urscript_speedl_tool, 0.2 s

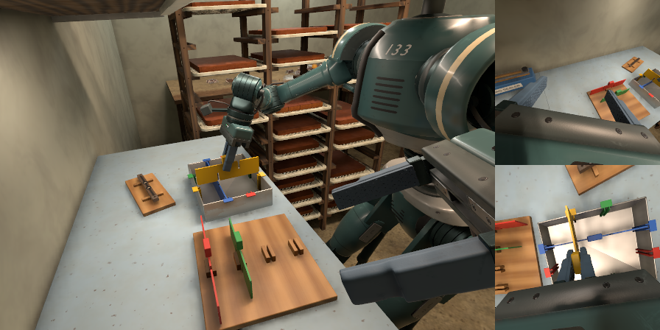R -76 334 667, -33 94 -11, -34 -1 94, 11. L 76 149 174, -89 44 15, 23 14 96, 110. Base. Camera 1261, -3 45 89, 100 6 0

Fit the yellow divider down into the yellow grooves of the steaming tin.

speedl(in_tool([-0.016, -0.001, 0.052, 0.00, 0.00, 0.00]), a=5) # right
rq_move(255) # right
speedl(in_tool([0.000, 0.000, 0.000, 0.00, 0.00, 0.00]), a=5) # left
rq_move(0) # left
set_base([0.000, 0.000, 0.00])
